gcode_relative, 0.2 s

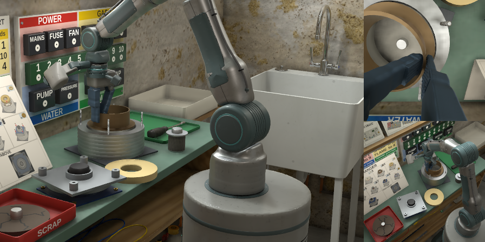R 527 -120 124, 0 0 -100, 38 93 0, 4. Base. Camera -357 1470 632, 34 -90 -27, -93 -36 4

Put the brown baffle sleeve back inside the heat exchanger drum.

G91 G1 X0.7 Y-0.2 Z-8.0 A0.0 B0.0 C0.0 S0.0
